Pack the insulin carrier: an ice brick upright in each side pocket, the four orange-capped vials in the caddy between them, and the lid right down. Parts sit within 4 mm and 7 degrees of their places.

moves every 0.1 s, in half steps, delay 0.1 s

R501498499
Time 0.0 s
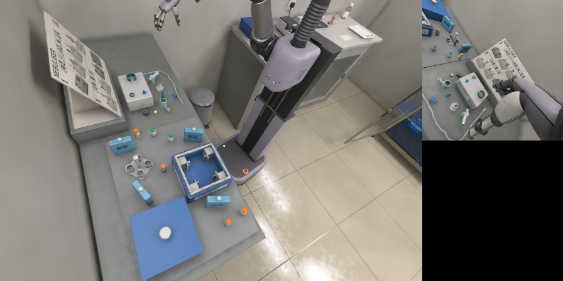C556 R468613472500600500420500440081t513490603i518589604m503590605r489590602e548558451

B502501504
B507502514
B514505527
B520508540
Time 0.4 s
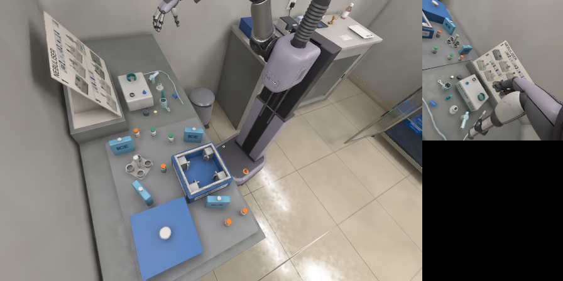C556 R466613467500600500422500437081t513490603i518589604m503590605r489590602e547558449

B526511551
B530512560
B534514567
B536515572
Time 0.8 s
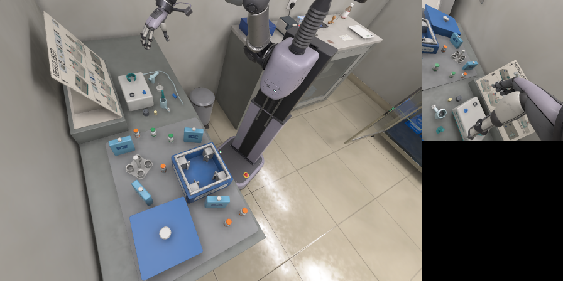C556 R460613430500600500433500425081t513490603i518589604m503590605r489590602e543558429

B537516575
B536516574
B534515571
B532514565
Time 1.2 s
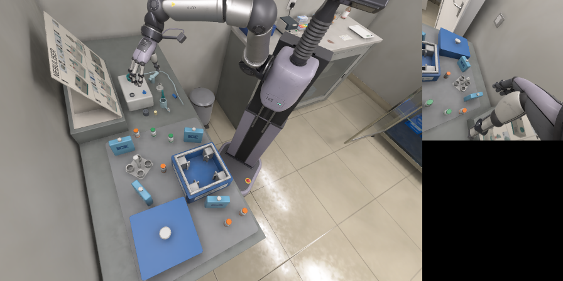C556 R462613374500600500454500411081t513490603i518589604m503590605r489590602e544558391

B528512557
R503498505 B523509546
B517507535
B511504522
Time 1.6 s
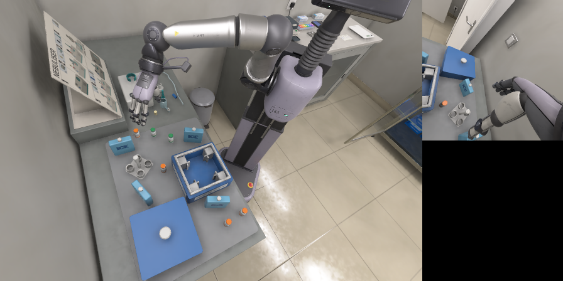C556 R470613345500600500466500406081t513490603i518589604m503590605r489590602e547558374

B504501509
hold
hold
hold
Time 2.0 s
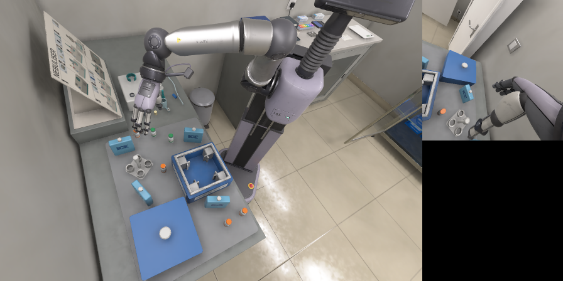C556 R471613341500600500469500405081t513490603i518589604m503590605r489590602e549558369

hold
hold
hold
hold
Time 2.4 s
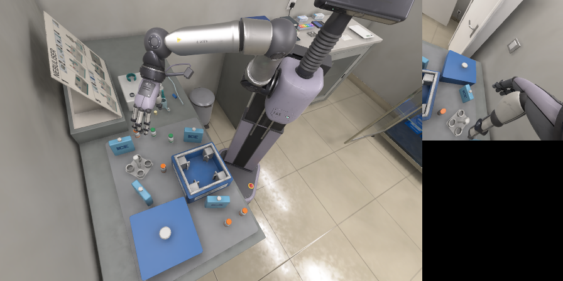C556 R472613340500600500469500405081t513490603i518589604m503590605r489590602e549558369

hold
R504496499e500506502
Re502514502
Re503522504
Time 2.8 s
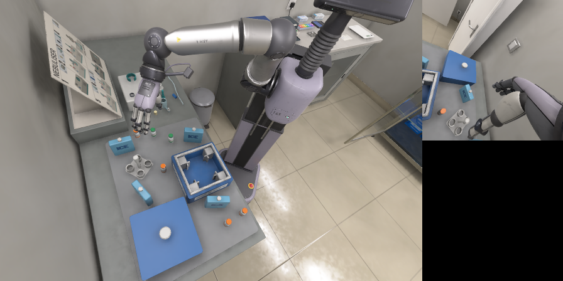C556 R471613340500600500469500405081t513490603i518589604m503590605r489590602e549558369

R502498500e503526504
R502500502e501522504
hold
R502498500
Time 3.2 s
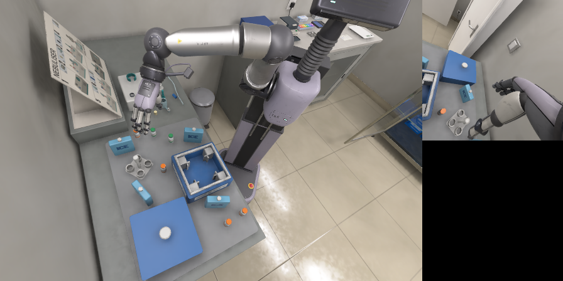C556 R472613340500600500469500405081t513490603i518589604m503590605r489590602e549562369

hold
hold
hold
E492500
E469500
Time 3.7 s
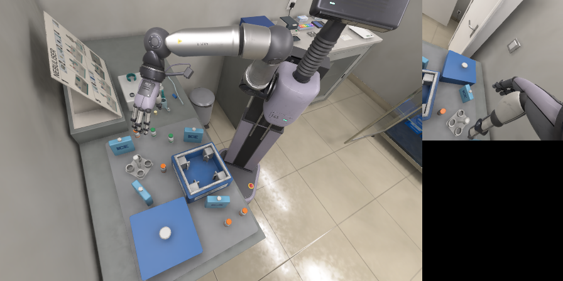C556 R471613340500600500469500405081t513490603i518589604m503590605r489590602e549563370

E436501
E404502
E381502
E374502
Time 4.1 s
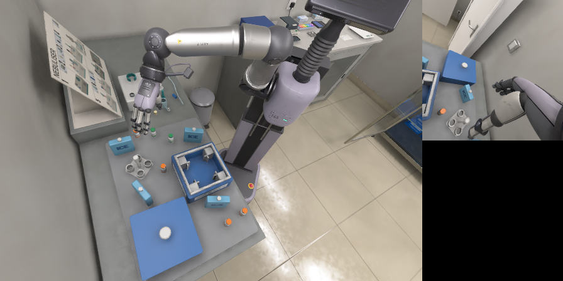C556 R471613340500600500469500405081t513490603i518589604m503590605r489590602e549563370

E383501
E408501
E443501
hold
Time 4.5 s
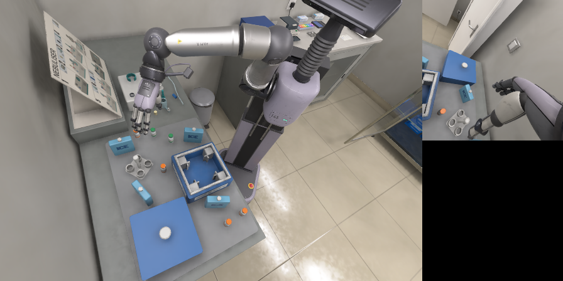C556 R471613340500600500469500405081t513490603i518589604m503590605r489590602e549563370

hold
hold
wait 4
Rr500499500
Ri501500500m501500500r500483501
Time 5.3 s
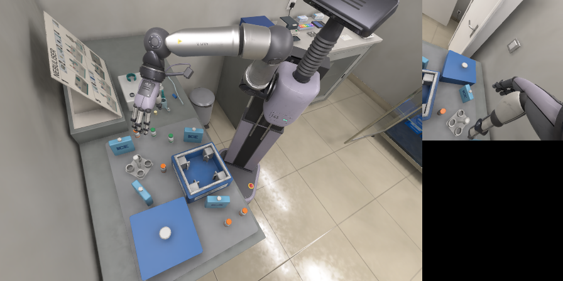C556 R471613340500600500469500405081t513490603i518589604m503590605r489590602e549563370

Ri502500500r501456489
Rm502500500r502447464
Rr502465456
Rr501488466
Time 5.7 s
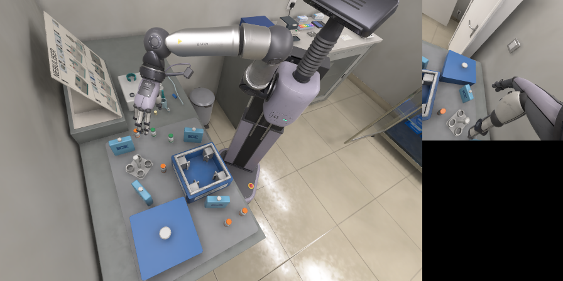C556 R471613340500600500469500405081t513490603i520589604m505590605r491538580e549563370

hold
hold
R497496486500506500500t500504501i500494501m500496500r500500498
R493496468500512500500t500512501i500485501m500488500
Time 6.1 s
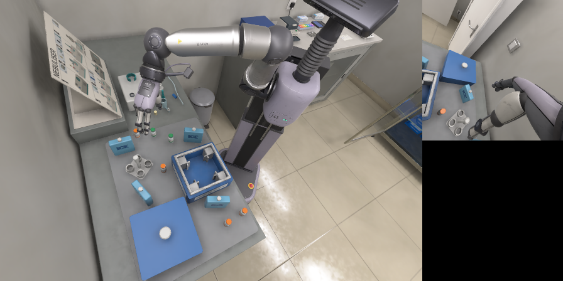C556 R471613340500600500469500405081t513489603i520589604m505589605r491534556e549563370

R484504443500522500500m500488500
R477520421500530500500t500512500i500489500m500488500
R471544405500534500500t500511500i500489500m500488500
R470566399500536500500t500512500i500495500m500488500
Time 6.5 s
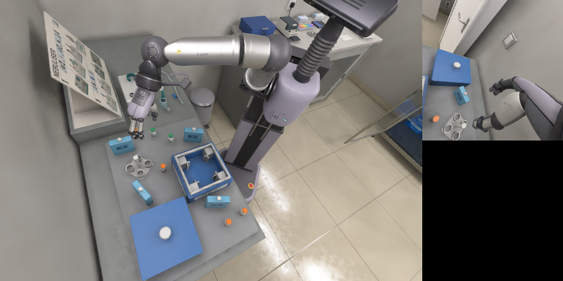C556 R467616329500600500455500411054t513505604i520570606m505573605r491534555e548568362

R471588405499536502500t500506500i500496500m500495500
R473604416499532502500t500504500i500497500m500496500
R480616430499528502500t500502500i500498500
R483624444499522502500t501511499i500494499m500494499r500500498
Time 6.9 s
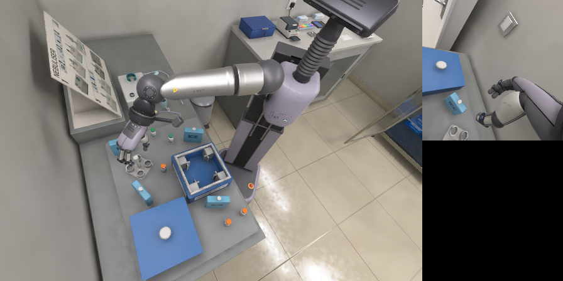C556 R463629315500600500440500420041t513512605i520566606m505566605r491534555e547576354

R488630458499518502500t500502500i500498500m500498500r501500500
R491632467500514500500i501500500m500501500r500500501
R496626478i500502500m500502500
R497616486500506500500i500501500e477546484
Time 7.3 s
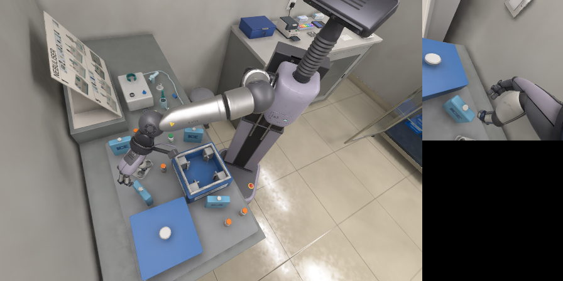C556 R460650308500600500433500426036t513516604i520564605m505564605r492534555e544587347

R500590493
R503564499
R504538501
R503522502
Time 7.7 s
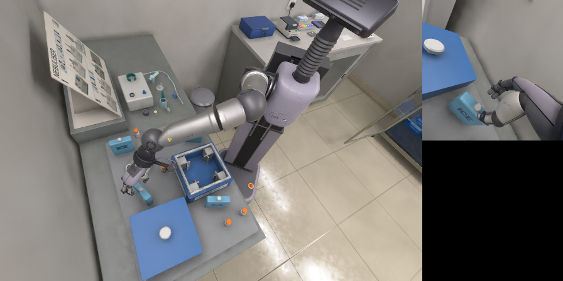C556 R460665307501600500431501427037t513515605i520564605m505565605r491534556e541594345

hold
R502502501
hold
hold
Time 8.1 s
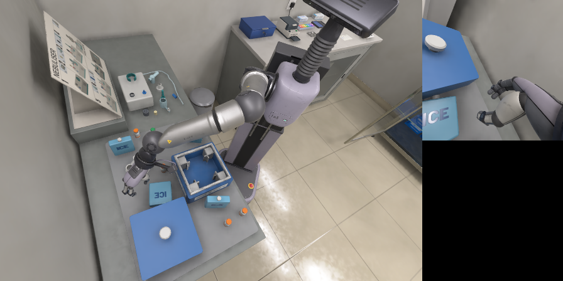C556 R460668307500600500431500427037t513515605i520564605m505565605r491534556e540595345

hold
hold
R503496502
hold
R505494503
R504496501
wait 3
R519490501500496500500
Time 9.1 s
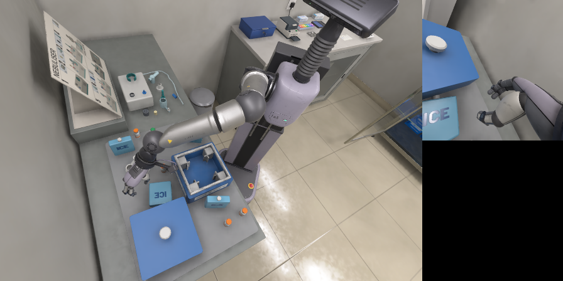C556 R460667307500600500431500427037t513515605i520564605m505565605r491534556e540595345

R536484501498490499500
R566480497495480497500
R591480495495472494500
R614484494493462493500
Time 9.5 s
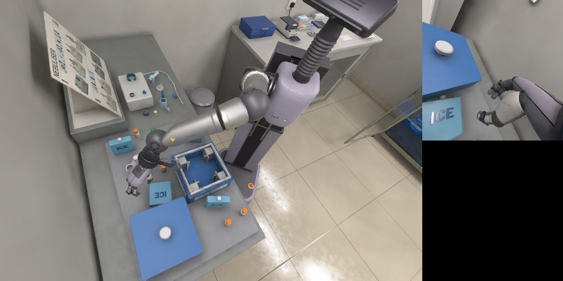C556 R465666306501600499435500424037t513515605i520564605m505565605r491534556e543592345

R628488494494458491500e550444523
R637492493494456491500e535432537
R641494490495454489500e524430546
R642496492496454488500e513434551
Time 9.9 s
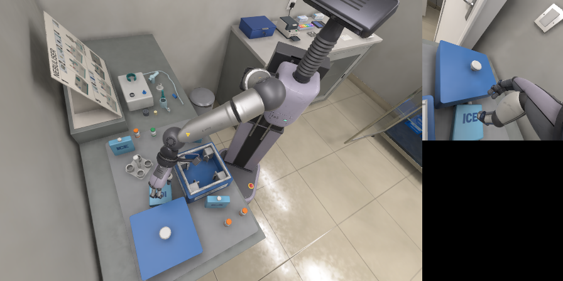C556 R487664305507600496455500410037t513515605i520564605m505565605r491534556e552580351

R643498490496452488500e512446545
R643502490496452488500e505454542
R642504489498454489500e510466531
R631508491498458489500
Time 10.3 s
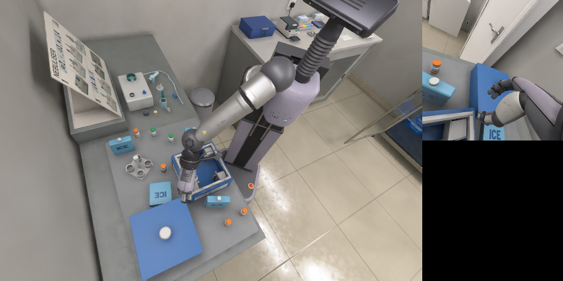C556 R507664303513599497477500403037t513515605i520564605m505565605r491534556e554573356

R612510493500464490500e508486513
R586514496498472492500e494492508
R558514497500482493500e485496507
R533512498501490496500e485498504
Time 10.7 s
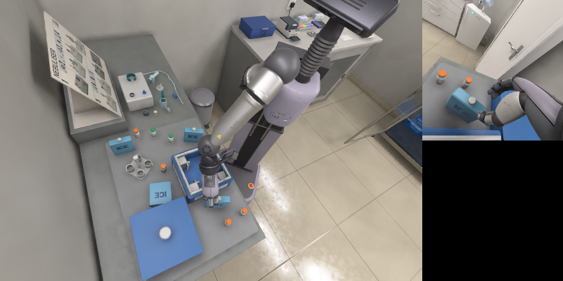C556 R527666302519598499499500400037t513515605i520564605m505565605r491534556e555570359

R518506498501494498500
R511502498
R507500500
hold
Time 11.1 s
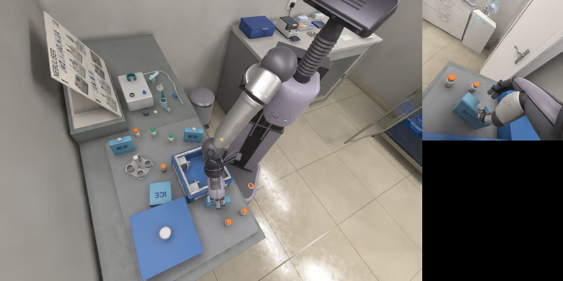C556 R531667301520598501504500400037t513515605i520564605m505565605r491534556e553570360

hold
hold
R502518501
R502536501498500499500
R502548501
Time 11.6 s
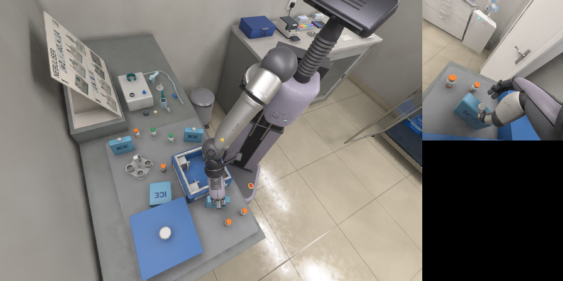C556 R531668302520598501504500400037t513515605i520564605m505565605r491534556e553570359

R502548501t500504500i500496500m500496500
R502540501t500505500i500495500
R502530501t500505500i500495500m500495500
R502518501t500505500i500495500m500496500
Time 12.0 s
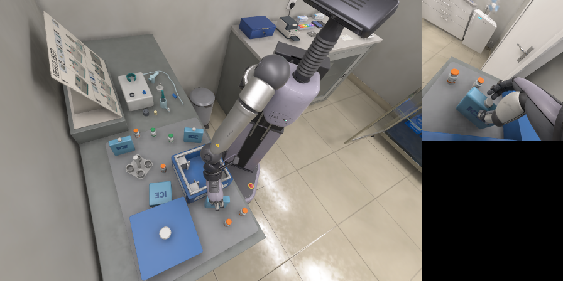C556 R531675301521598500504499400032t513517605i520561605m505562605r491534556e549574356

Rt500504500i500495500m500496500
Rt500504500i500495500m500496500
Rt500499500i500499500m500496500
Rt500503499i500498499m500499499
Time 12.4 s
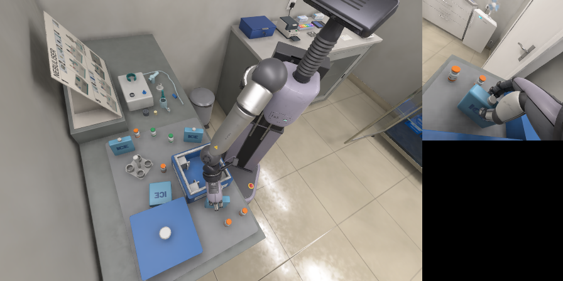C556 R531678302521598500504499400024t513521605i520557606m505557605r491534556e549575355

R502498501t501511497i499495498m500497498r500500498
R502482501t501519495i499492498m500494498
R502458501t501519495i499491498m500492498r500500497
R501424506500496500500
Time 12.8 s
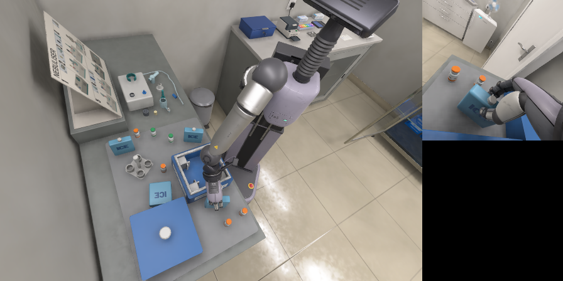C556 R531677301521598500504499400021t513523604i520556605m506557605r491534554e549575355

R499396512500492500500i499490497m499491497r500500498
R490378525500484500500r500500498
R484372537500476500500t502517494r500500498
R475388553502464501500
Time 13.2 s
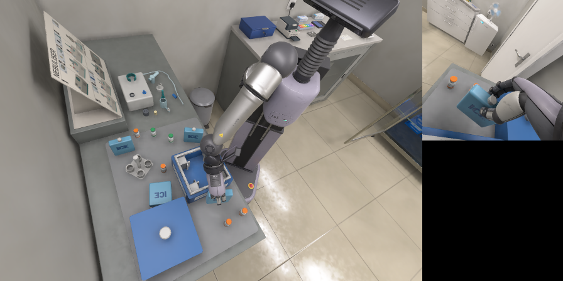C556 R530661304521598501510499400021t512523604i520556605m505557605r491534551e553568362

R470416564502458501500r500500498
R468456570502454501500
R469490569501454498500
R476514552501464498500t503518495r500501498
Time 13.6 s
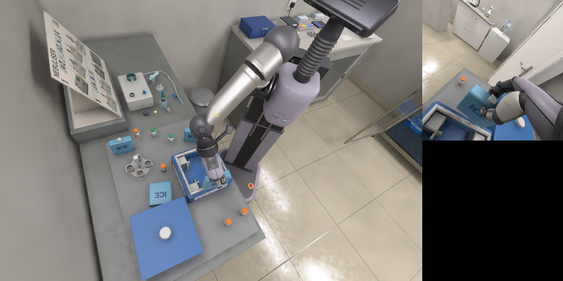C556 R525648314519598506532500405021t512523604i520556605m505556605r491534549e553562370

R486524531501478498500
R494524515500488500500
R500516507
R502508504r500501499
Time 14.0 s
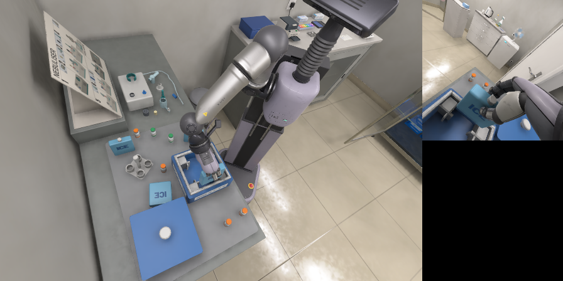C556 R522652319519598509545500411021t513523604i520556605m505556605r491535548e546563370

hold
hold
hold
R503506502499502502500
R505516503498504503500
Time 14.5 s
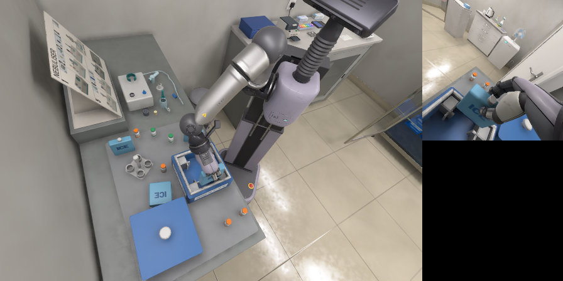C556 R522653320519598509545500411021t513523604i520556605m505556605r491536547e546563370

R505532503
R503546502498502503500
R502562501e464522485
R503572499
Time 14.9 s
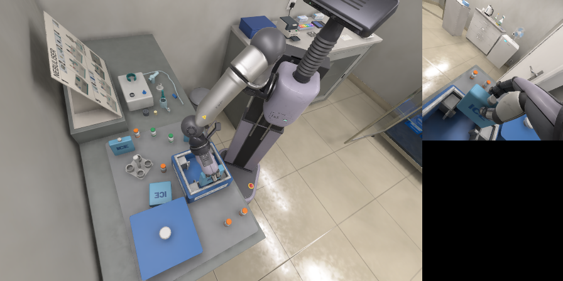C556 R522658320518598508543499410021t513523604i520556605m505556605r491536547e544564369

R502570501
R502560501
R502546501
R504532501
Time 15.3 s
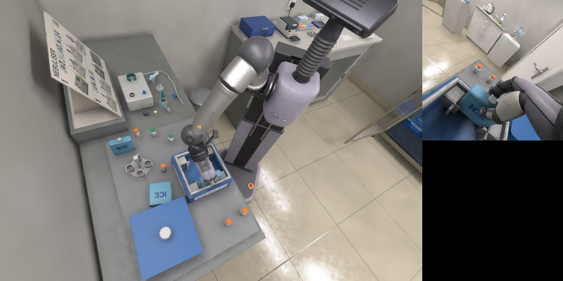C556 R522669320518598507543499410021t513522604i520556605m505556605r491536547e538569365

hold
hold
R502500501
hold
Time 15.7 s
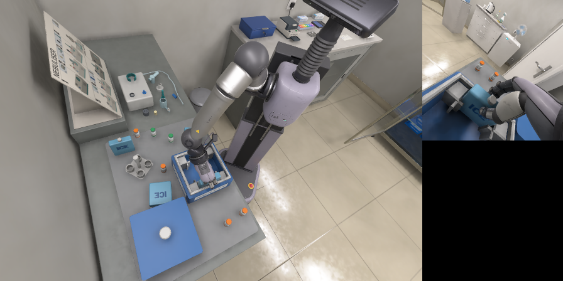C556 R522673320517598507543499410021t513522604i520556605m505556605r491536547e536571364

hold
Rt501509498i499495499m500496499
R503496499t499500500i500499500m500500501
Rt500499500i500502500m500502500
R503494499t500498500i500503500m500503500
R502482501t500497500i500504500m500504500
R503464502t500501500i500499500m500500499
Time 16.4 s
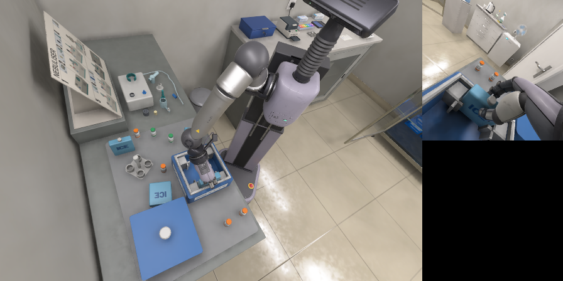C556 R522673320517598507543499410025t513520605i520558605m505558605r491536547e536571364

R500444510500502500500t500494500i500505500m500505500r500499502
R496434524500506500500t500495500i500505500r500499504
R485446560500514500500r500500505
R473468595501520498500m500502500r500499505e497460564
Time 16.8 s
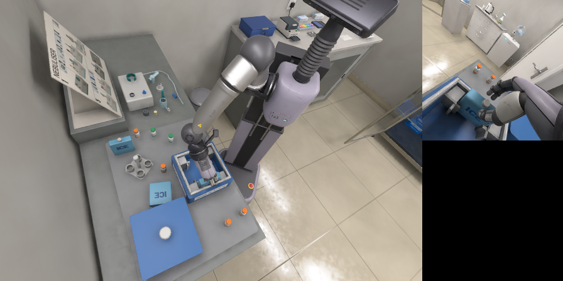C556 R522666321518598507542499409034t513516605i520562605m505563605r491535549e540567367

R463488623501526498500r500499504
R461498634501528498500r500499503
R461504636503530499500r500500502e491484538
R463506635503530499500e499496509
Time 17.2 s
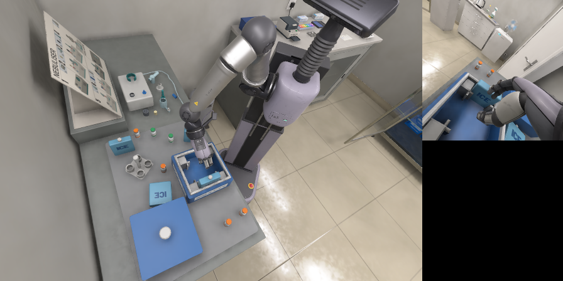C556 R516662338519598505530499405038t513514605i520564605m505565605r491534554e539561378

R463510635503530499500e494508488
R459512632503530499500e478514490
R462514625503528499500e461514504
R466516613503524499500e453514519
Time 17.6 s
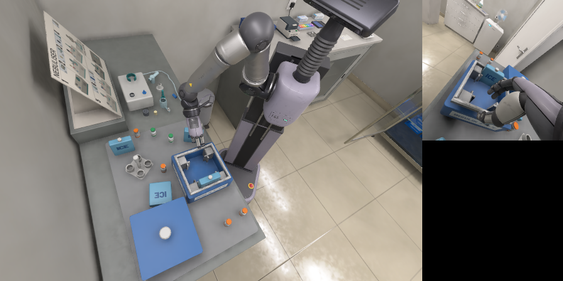C556 R510664361520598502513499401038t513514605i520564605m505565605r491534555e537561379

R475516585502518501500
R486516559502512501500
R492512533
R496508519
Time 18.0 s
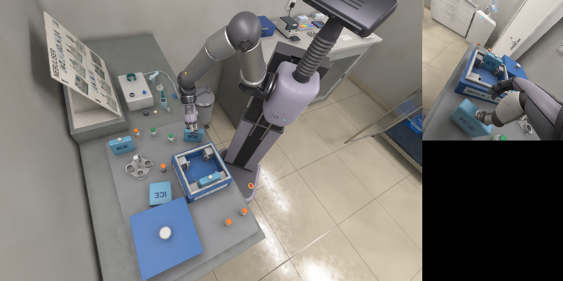C556 R505666376521598500502500400038t513514605i520564605m505565605r491534555e530563382

R497504508500502500500
hold
hold
hold
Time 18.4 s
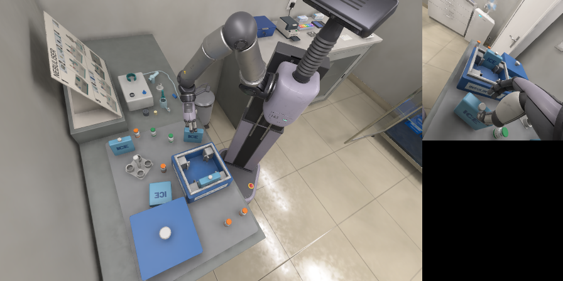C556 R504668378521598500500500400038t513514605i520564605m505565605r491534555e528564383

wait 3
R501500498
hold
hold
R501518498
R502536497503500499500
R501546498
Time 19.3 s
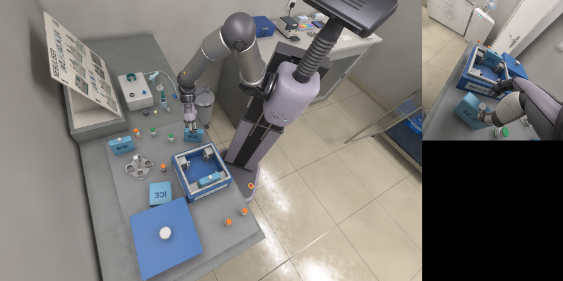C556 R504669378521598500500500400038t513514605i520564605m505565605r491534555e527564383

R501546498t500505500i500495500m500496500
R503538499500500500500m500495500
R503530499t500506500i500494500m500495500
Rt500505500i500494500m500495500
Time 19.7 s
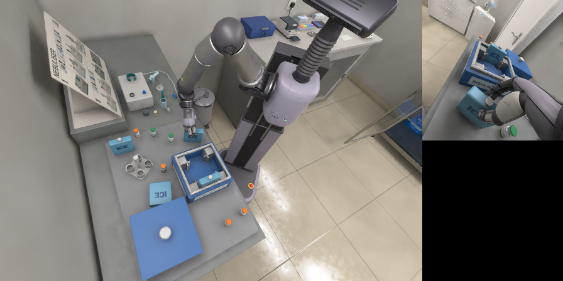C556 R504676378521598501500501400030t513518605i520560605m505561605r491534555e521568383

R503508499t500505500i500494500m500495500
Rt500502500i500494500m500495500
Rt499500500i499499500m500494500
Rt500506499i499497499m500498499
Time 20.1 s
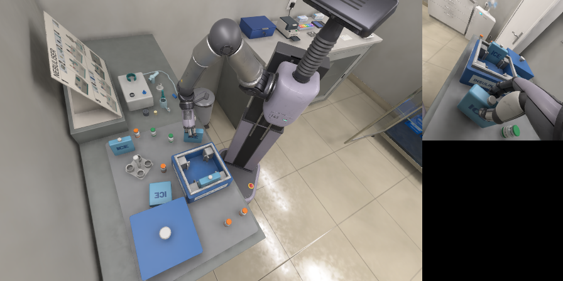C556 R504678378521598501500501400023t513520605i521555606m505556606r491534555e519570383

R503498499t501515496i499494498m500496498r500500498
R503482499t502521493i499491497m500494496
R502460497500498500500t502521493i499490497m499492496r500500498
R504430488500494500500t502520494i498489497m499490496r500500498e560462491
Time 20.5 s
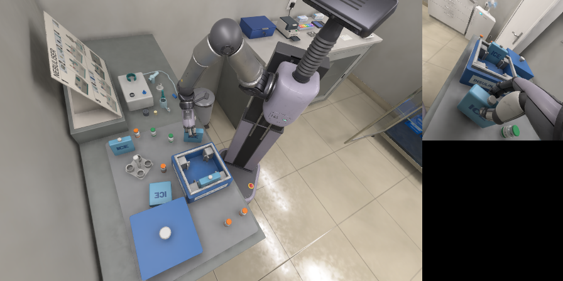C556 R504677378521598501500501400021t513522604i520555606m506556605r491534553e520569383

R507406476500488500500r500500498
R509392455500480500500r500500498
R511390432500470500500m500491497r500500498e604478448
R513406411500460500500e590494441
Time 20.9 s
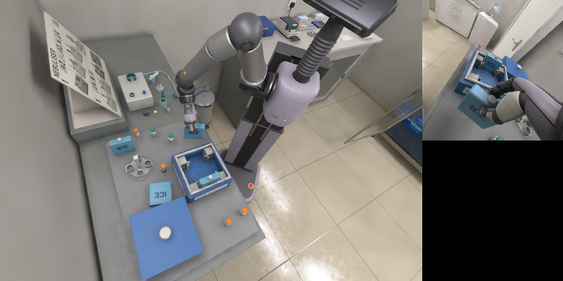C556 R504662373521598502507500400021t513522604i520555606m505555605r491534551e531563381

R516430399500454500500r500501498
R517456398500454500500
R516478404500458500500
R512496426500468500500r500501498
